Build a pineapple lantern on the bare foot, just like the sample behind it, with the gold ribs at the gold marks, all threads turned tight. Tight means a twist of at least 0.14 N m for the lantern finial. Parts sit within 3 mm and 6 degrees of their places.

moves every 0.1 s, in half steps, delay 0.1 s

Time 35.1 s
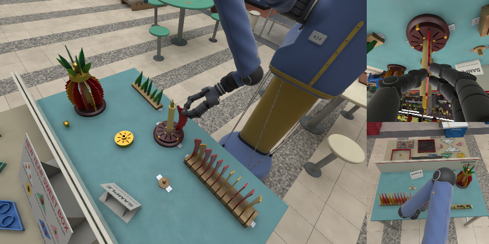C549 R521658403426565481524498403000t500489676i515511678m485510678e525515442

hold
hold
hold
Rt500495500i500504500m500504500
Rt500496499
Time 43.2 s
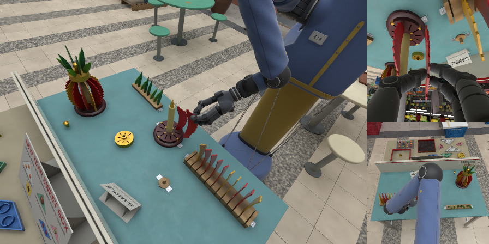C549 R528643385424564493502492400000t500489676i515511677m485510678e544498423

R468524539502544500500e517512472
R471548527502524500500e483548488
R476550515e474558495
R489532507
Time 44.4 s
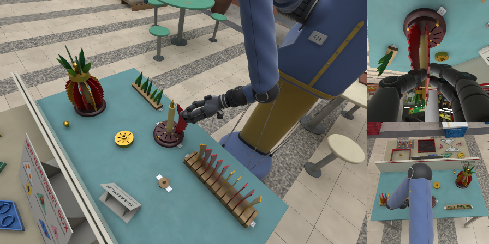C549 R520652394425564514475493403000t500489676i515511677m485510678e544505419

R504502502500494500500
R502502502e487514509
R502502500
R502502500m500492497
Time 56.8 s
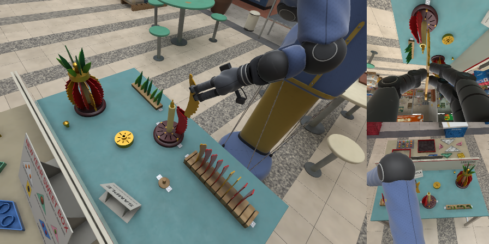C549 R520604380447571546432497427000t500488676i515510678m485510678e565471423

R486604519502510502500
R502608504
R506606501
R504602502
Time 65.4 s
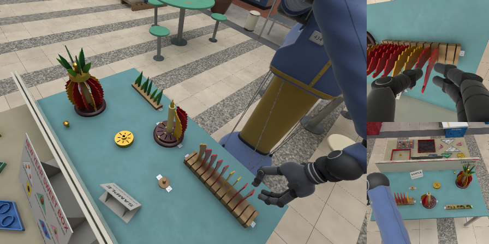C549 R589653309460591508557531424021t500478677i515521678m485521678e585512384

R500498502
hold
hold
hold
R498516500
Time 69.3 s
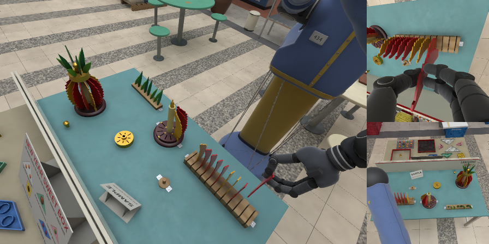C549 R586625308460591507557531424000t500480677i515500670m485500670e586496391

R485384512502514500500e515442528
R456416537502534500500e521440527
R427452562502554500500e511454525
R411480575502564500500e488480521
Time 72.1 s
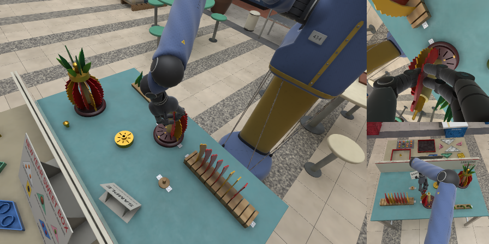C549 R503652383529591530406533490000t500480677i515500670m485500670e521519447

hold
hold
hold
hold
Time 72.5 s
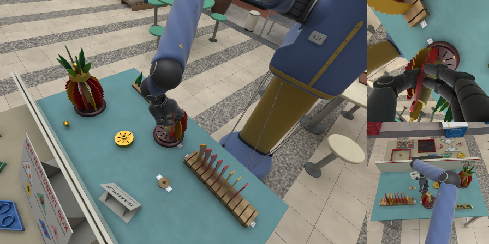C549 R503654384528591530406533490000t500480677i515500670m485500670e520521448

hold
R502500502500498502500
R500504502
R502502502500498500500
R502502500
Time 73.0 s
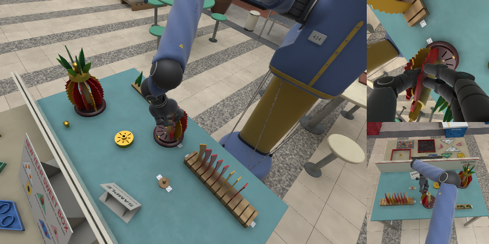C549 R503655384528591530406532489000t500480677i515500670m485500670e520522448

R504502500
R504502500
R504500500
R502500500
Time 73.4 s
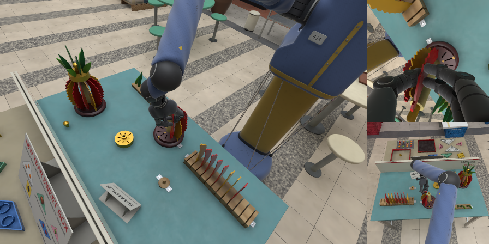C549 R503656384528591530406533488000t500480677i515500670m485500670e520523448

R504502500
R504504500
hold
hold
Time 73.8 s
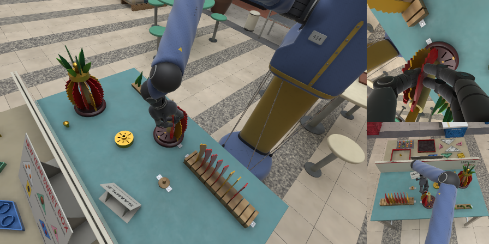C549 R503657384528591530406532488000t500480677i515500670m485500670e520523448

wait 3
R504496500
R506496501
hold
R504496500
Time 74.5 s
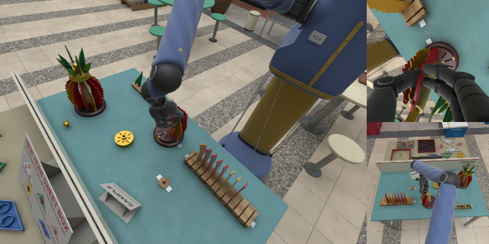C549 R503657384528591530406532488000t500480677i515500670m485500670e520523448

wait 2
R504504500
R504510500
R506512499502502502500
R506510499t500503499i500497498m500497499
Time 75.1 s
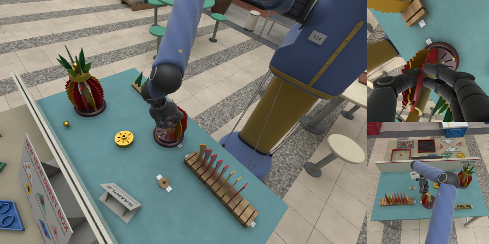C549 R503659384528591530406532489000t500480677i515500670m485500670e520525447

R506508499t500505498i500494497m500495498
R504506500t500507497i500492495m500494498
R504502500t500510497
Rt500512496m500493497
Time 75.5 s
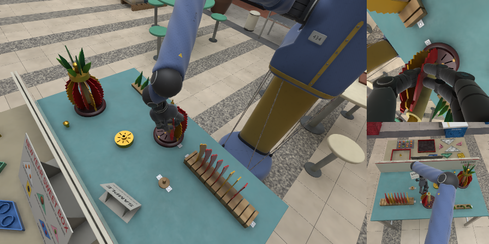C549 R504661384527591531406532489000t500479677i515500670m485500670e520526447

Rt500512495m500493496
hold
Rt500495500i500505503m500505503
Rt500493500i500507504m500507504
Rt500493500i500508504m500508504
Rt500495500i500505503m500506503
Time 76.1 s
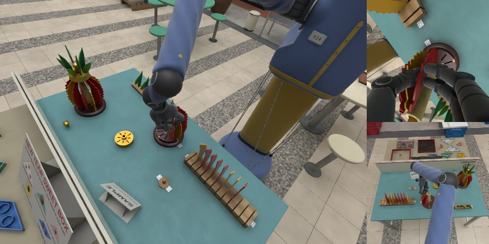C549 R504661384527591531406532489007t500474677i515504672m485504673e520526447

Rt500501500i500501502m500502502
Rt500503499m500500501
Rt500504500i500499501
hold
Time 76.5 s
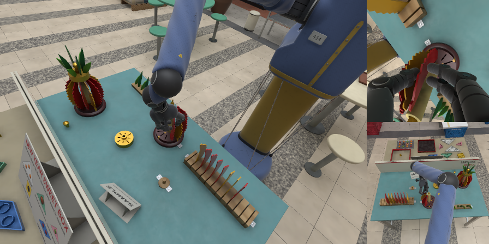C549 R504661384527591531406532489012t500473677i515507675m485508675e520526447

Rm500499500
hold
Rt500500499
hold
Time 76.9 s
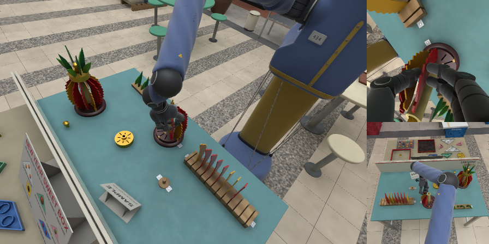C549 R504661384527591531406532489009t500476677i515506675m485507675e520526447

hold
hold
hold
hold
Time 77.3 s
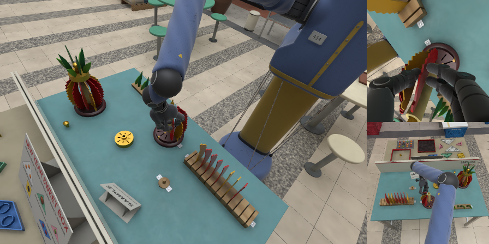C549 R504661384527591531406532489008t500476676i515506675m485506675e520526447

hold
R505476494i500516503m500516503
R505454491
R505440489e516468482
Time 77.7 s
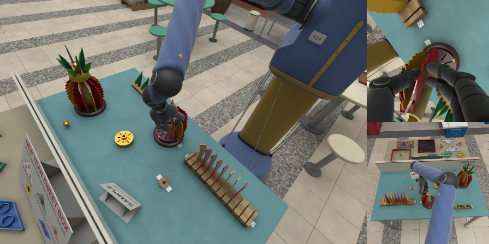C549 R504659383527591530406532489015t500476676i515513677m485513676e520524447

R509436489502498500500e518468482
R525426479500486502500e525458471
R542424466500470500500e540450452
R568442445502452500500e561452420
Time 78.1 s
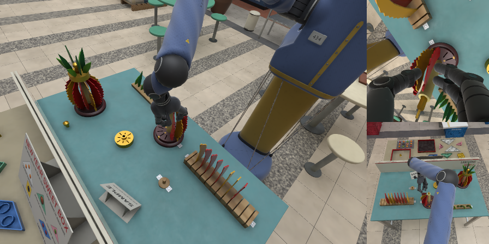C549 R506647380526591531406531485024t500476676i515522678m485522678e523516445

R590472430502438500500e574466398
R601492423502430500500e583474390
R599496425500428500500e584474401
R599496426500428500500e585478407
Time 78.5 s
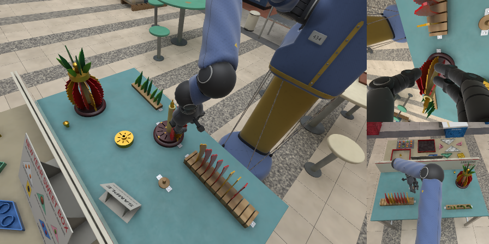C549 R525639364507591540424531443024t500476676i515522678m485522678e542504423

R601496427500430500500e588480413
R601496427500430500500e589480421
R601498425498428500500e591480428
R599498425498428500500e590480434
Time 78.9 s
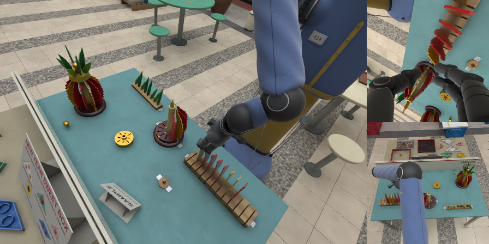C549 R545639348486591539464532412024t500476676i515522678m485522678e561498406

R599498426500430500500e583488443
R599496428500430500500e561502455
R599500428498430498500e559502460
R595500428498430498500e546510467
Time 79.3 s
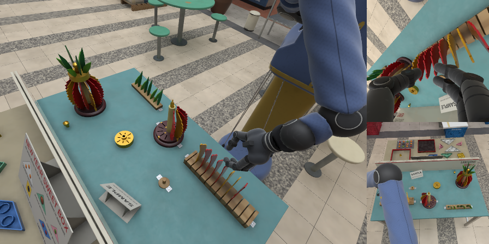C549 R565639332469591527513532406024t500476676i515522678m485522678e576496396

R592506432498432500500e542516466
R574528446498446500500e526532469
R553548460498462500500e503558470
R525560477498480500500e489568477
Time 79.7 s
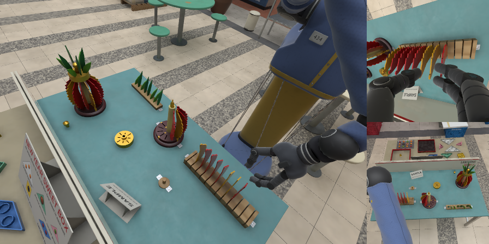C549 R582643318461591511552532421024t500476676i515522678m485522678e582502390

R503556490
R496534498
hold
hold
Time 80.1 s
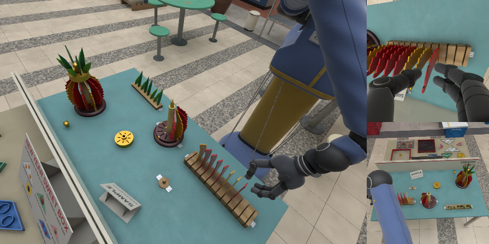C549 R583653315460591509556532424024t500476676i515522678m485522678e581509388

hold
hold
hold
hold
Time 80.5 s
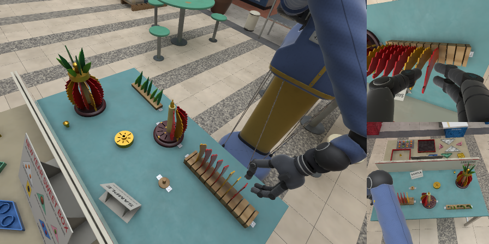C549 R583653315460591508556531424024t500476676i515522678m485522678e581508388

hold
R502498502
hold
hold
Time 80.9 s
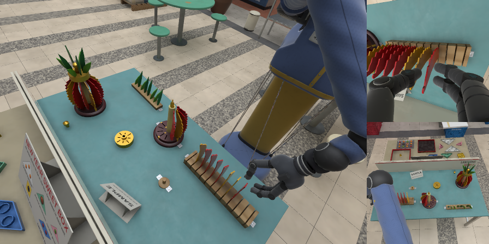C549 R583653315460591508556531424024t500476676i515522678m485522678e581508388

hold
R498516498t500501500i500498500m500499500
R494532495t500504499i500496499m500497499
R492536495t500501500i500498500m500499500e487546490
R494530495t500504499i500496499m500496499e477556493
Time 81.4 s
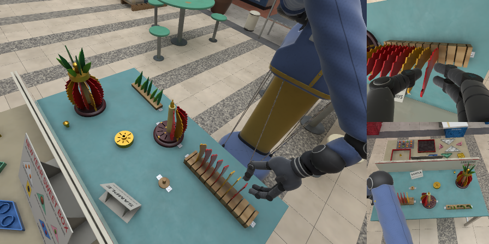C549 R582657315460591508556531423022t500477676i515521678m485521678e581512387

R496528496t500500501i500501500m500500501
R498524496
R500512498
Rm500501500
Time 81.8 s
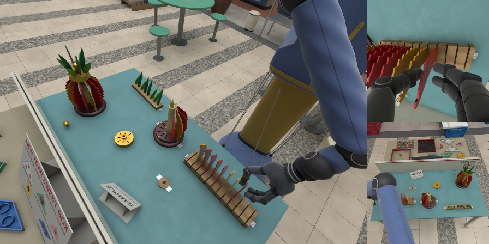C549 R581664314460591508556531424020t500478677i515520678m485520678e577520386

R504498500
hold
hold
hold
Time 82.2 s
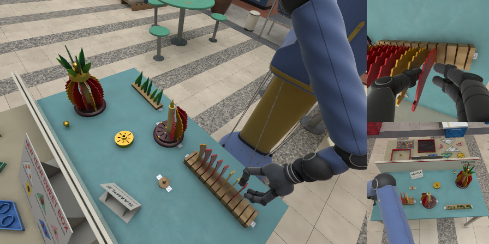C549 R581664314460591508556531424021t500478677i515521678m485521678e577520386

Rt500504500i500491497m500491497
hold
Ri500491497m500491497
Rt500503500i500492497m500491497
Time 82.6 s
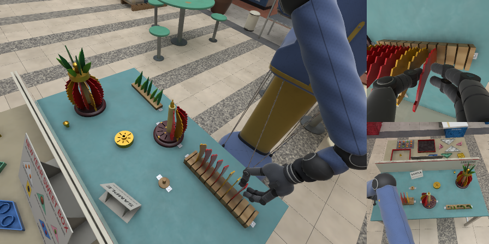C549 R581664314460591508556531423010t500481677i515513675m485513675e577520386

Rt500504499i500492496m500492496
Rt500505499i500492496m500492496
Ri500492497m500492496
Rt500504498i500493497m500493496
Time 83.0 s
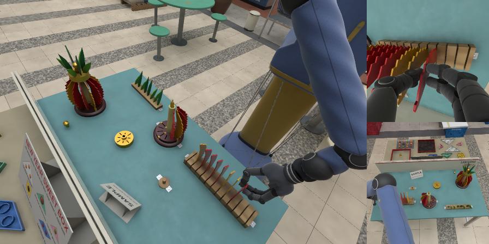C549 R581664314460591508556531423000t500482677i515504672m485505672e577520386

Ri500493497m500492496
Ri500492496m500492496
Rt500505497i500492496m500492496
Rt500507497i500492496
R502494500t500508497i500492496m500492496
R502486500t500510497
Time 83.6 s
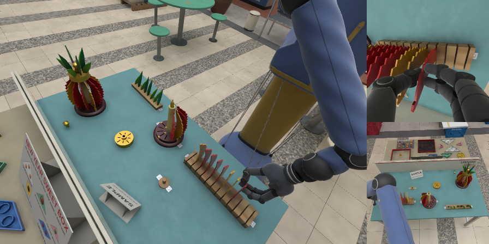C549 R581664314460591508556531424000t500480677i515501671m485502670e577520386

R502474500
R504462500
R502448500
R502428502
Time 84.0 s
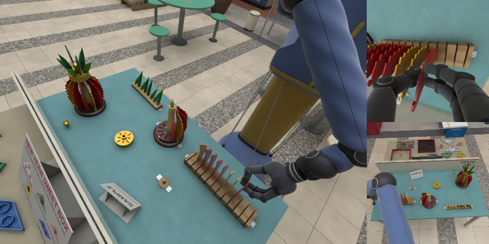C549 R581658313460591508556531423000t500480677i515501671m485501670e577515387

R502410502e506444517
R502390500e510432521
R502378500e511430523
R502372500e511428527
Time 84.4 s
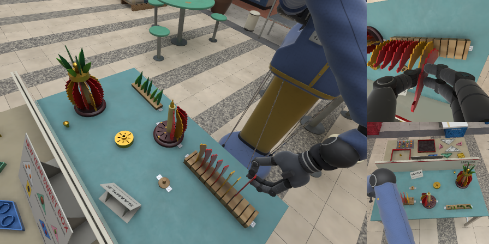C549 R581638313460591507556531423000t500480677i515501671m485501670e578500393

R500374502502498500500e513430530
R491376509502488500500e503426543
R478392520502472500500e485426559
R462430536502450500500e453434577
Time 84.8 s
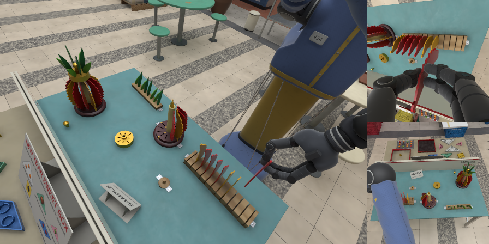C549 R580615314460591506559531426000t500480677i515501671m485501670e578487400

R446470548500434500500e425450594
R438492553500426500500e407464608
R437496555500424500500e405478616
R440498554500424498500e401486626
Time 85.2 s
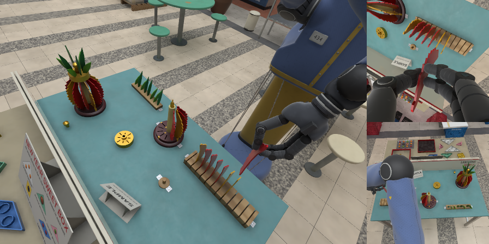C549 R569606323461591489585532459000t500480677i515501671m485501670e565475420

R442496552500422498500e399498634
R442496552500424500500e402508636
R440496552498424500500e406520640
R438498549498424498500e416528636
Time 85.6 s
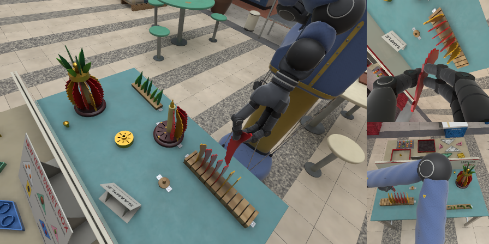C549 R554606335474591468593532518000t500480677i515501671m485501670e541473455

R438498547500426498500
R438498547500426498500
R438496547500424500500e448536607
R436496547498422500500e462530588
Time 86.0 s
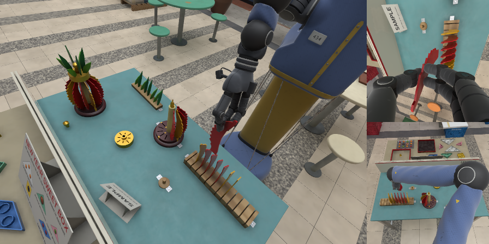C549 R542606344493591460574532559000t500480677i515501671m485501670e531478474

R437496545498422498500e473524565
R436498547500422498500e481520542
R437498545500424500500e490512517
R439498545500424500500e501502494
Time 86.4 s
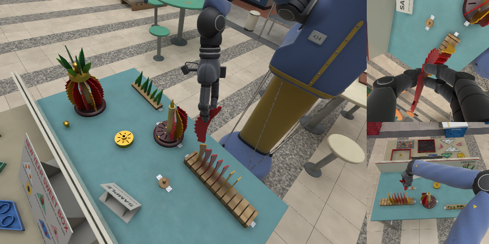C549 R529606354516591462530532590000t500480677i515501671m485501670e525481489

R441498544500426500500e501504476
R443498542500430500500e496516467
R445496538500434500500e493522457
R450498537502438500500e496524447
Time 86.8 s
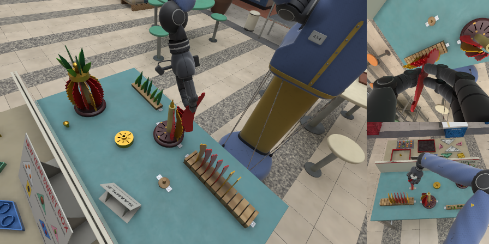C549 R514606365535591477474533591000t500480677i515501671m485501670e525483485

R454498533502440500500e499522437
R456500531502442500500e504522428
R458498530502446502500e507522422
R463502528502450502500e507526418
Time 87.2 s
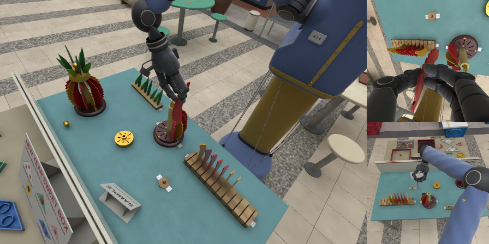C549 R503606373542591493438534571000t500480677i515501671m485501670e525487474

R465502528504450502500e510530413
R469522527504454500500e506544410
R475558521504460500500e499560419
R484592516504470500500e491570437
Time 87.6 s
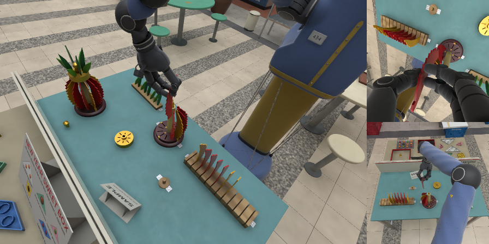C549 R495609379541591507418534546000t500480677i515501671m485501670e525495462

R495608509e483576458
R502608504502496502500
R506604503
R509596507
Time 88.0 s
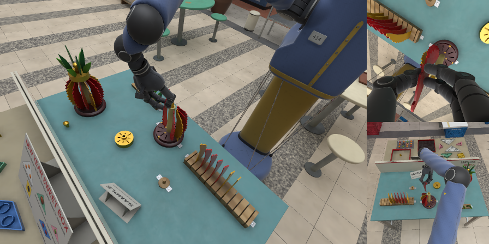C549 R493630381540591512414533538000t500480677i515501671m485501670e521505457

R510582515
R512568519
R512556519
R508540515
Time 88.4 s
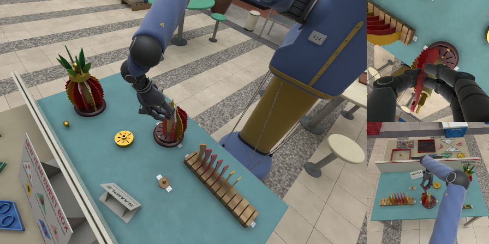C549 R495650384540591513413533538000t500480677i515501671m485501670e516518459

R505518509
hold
hold
hold
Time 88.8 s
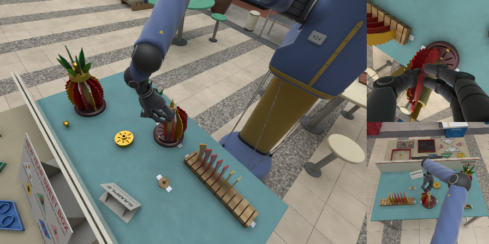C549 R495654385540591512413533538000t500480677i515501671m485501670e516520461

hold
R504500500
R504504500
R504504500
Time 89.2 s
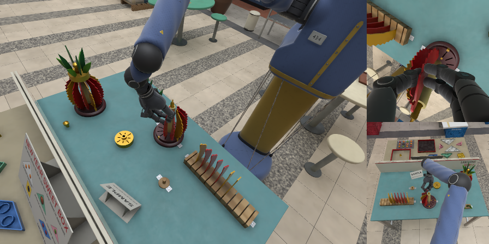C549 R495655385540591512413533538000t500480677i515501671m485501670e516520461

R502500500
R504500500
R504502500
R504502500
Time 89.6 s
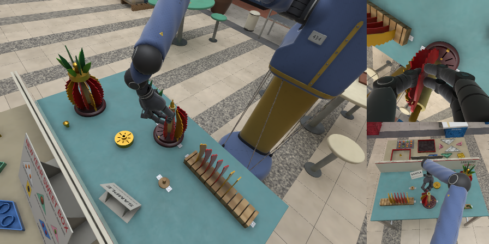C549 R495656385540591512413533538000t500480677i515501671m485501670e515521460

R502502500
R504502500
R504502500
hold
